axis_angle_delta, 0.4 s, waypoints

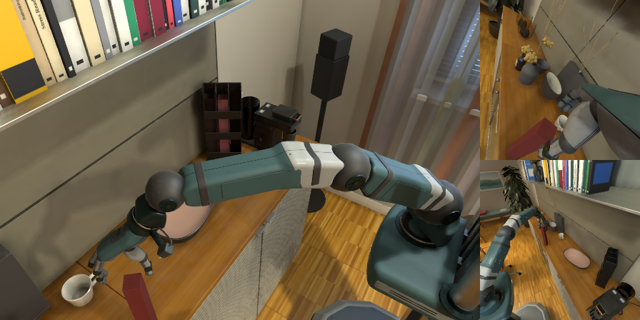R 565 570 1178, -5 5 -100, 75 67 0, 78, tips 15 0 125, 21 93 125, 4 93 126. Camera 144 767 1852, 41 -62 -66, -83 -55 0

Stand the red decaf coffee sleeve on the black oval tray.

position: -0.2 0.0 -2.5; rotation: 0.66 0.23 -0.72 0.1; gripper: 6.2; thumb: 0.1 1.1 0.0; index: 0.0 -0.5 0.0; middle: 0.0 -0.5 0.0
